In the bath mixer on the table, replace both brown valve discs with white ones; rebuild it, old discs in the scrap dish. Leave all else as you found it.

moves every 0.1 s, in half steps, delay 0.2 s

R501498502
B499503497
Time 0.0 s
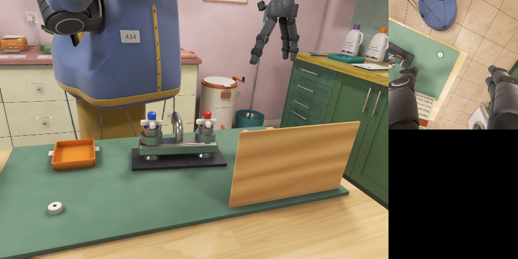C525 R567536472500600500578500563152t500408677i515590678m485590678e480426408

B495511490
R500498506 B491522480
B487533470
B483543462
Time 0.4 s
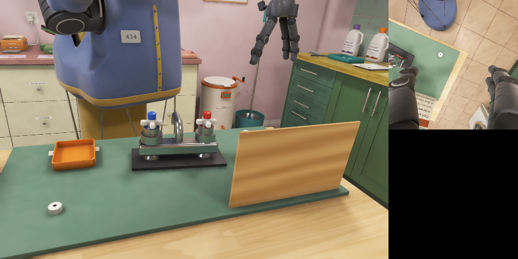C525 R567536472500600501580499561152t500408677i515590678m485590678e479426411

B480551455
B478557449
B477561445
B477563444
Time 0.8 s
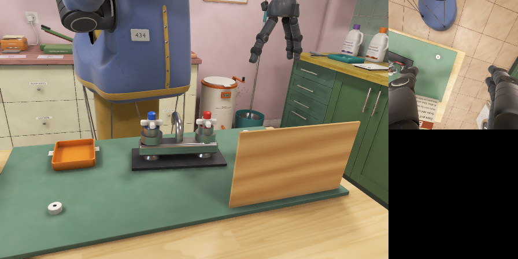C525 R569536476500600500587500550152t500408677i515590678m485590678e474426426

B477562445
B478558449
B480553453
B482546459
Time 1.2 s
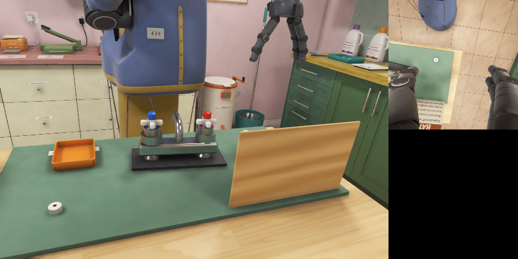C525 R573536478500600500594500535152t500408677i515590678m485590678e470426444

B485537467
B490527477
B494515487
hold
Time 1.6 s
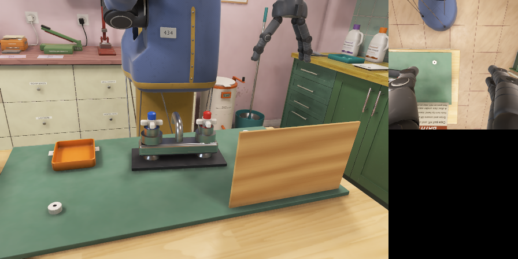C525 R575536479500600500596500526152t500408677i515590678m485590678e469426454

hold
hold
hold
hold
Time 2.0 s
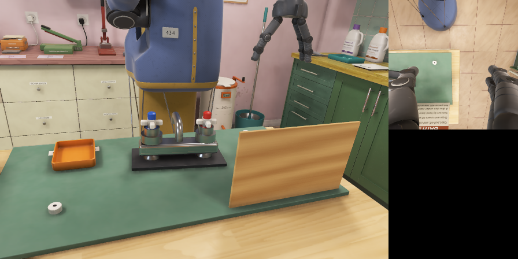C525 R575536479500600501597500525152t500408677i515590678m485590678e469426457

hold
hold
hold
R491502493t500503500i500497500m500497500
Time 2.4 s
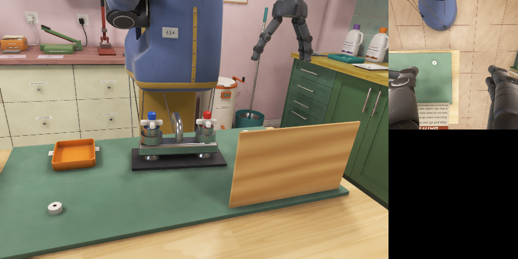C525 R575536479500600500597500525152t500408677i515590678m485590678e470426457

R478504480498498501500t500512500i500489500m500489500
R458510460500490500500i500489500m500489500
R441514443500484500500t500510499i500490499m500490499
R427520429500476500500t500507499i500490499m500490499e424506472
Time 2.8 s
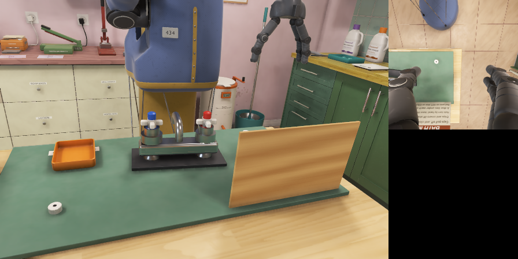C525 R572537476500600500596500526143t500417677i515582679m485582679e467426456

R423520424500472500500t500506500i500489500m500489500e419504476
R423520424500470500500t500506500i500488500m500488500e420508478
R425520423500470500500t500507500i500488500m500488500e420510480
R426520425500470500500t500507500i500488500m500488500e424510483
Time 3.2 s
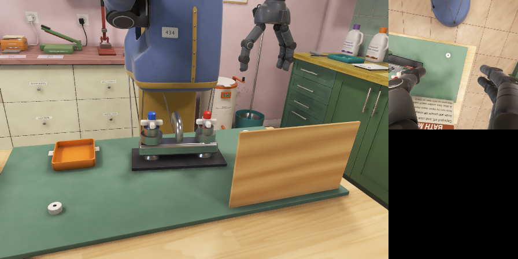C525 R554542458501600501589499546117t500427677i515567678m485567678e447428449

R423520424500470500500t500508500i500488500m500488500e424512485
R423520424500468500500t500508500i500488500m500488500e428512488
R425520423500470500500t500509500i500488500m500488500e433512490
R425520423498470501500t500509500i500488500m500488500e436512494
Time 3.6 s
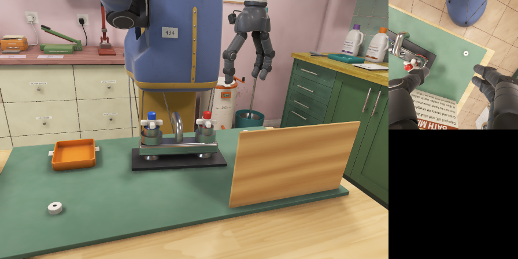C525 R540546443501600502578498563096t500435677i515554678m485554678e435430447

R425520423498470501500t500510500i500488500m500488500e438512495
R427518429498474501500t500509500i500488500m500488500e445514495
R434516435500480500500t500511500i500488500m500488500e452512496
R453512453500488500500t500512500i500488500m500488500
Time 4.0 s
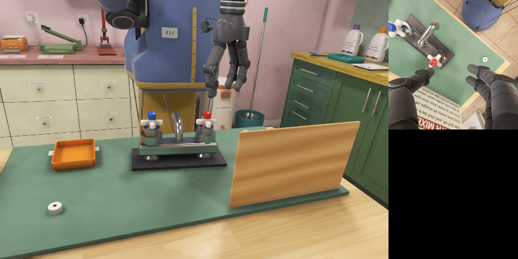C525 R522551424502600502560497580066t500448677i515537678m485537678e417432445

R472506470498494501500t500512500i500489500m500489500
R490502489t500512500i500495500m500495500
Rt500512500i500496500m500496500
Rt500512500
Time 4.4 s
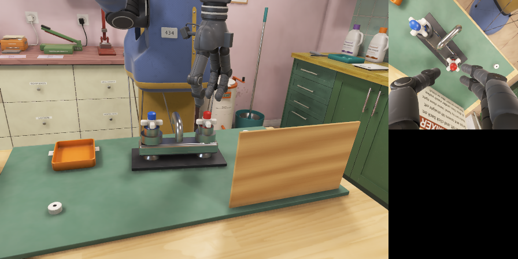C525 R514554416502600503555497583041t500461677i515525678m485525678e412434445

Rt500503499i500496499m500496499
Rt500511496i500490497m500490497
Rt500503499i500498499m500498499
Rt500510498i500495499m500495499
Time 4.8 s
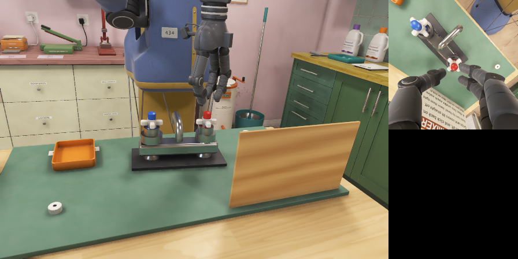C525 R514554417502600502555497583027t500472676i515521678m485521678e412434445

Rt500498502i500505502m500505502
Rt500498502
Rt500496502
hold
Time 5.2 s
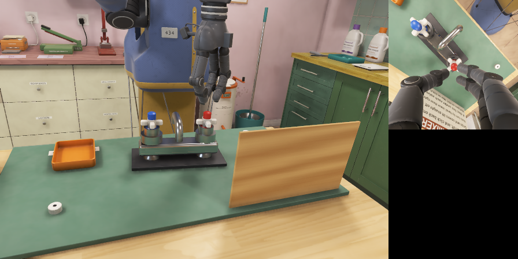C525 R514554417502600502555497583020t500477676i515520678m485520678e412434445

hold
R501496504i500501500m500501500
R502496506
hold
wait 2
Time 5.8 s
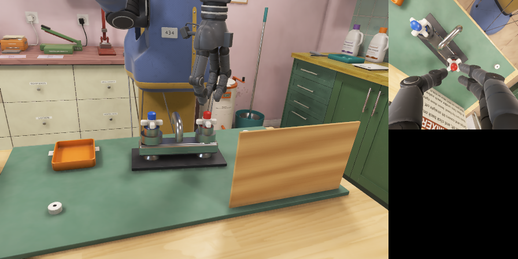C525 R514554417502600502555497583024t500476677i515522678m485522678e412433445

R503508503
R504520505
R504534505
R502542506
R501536504
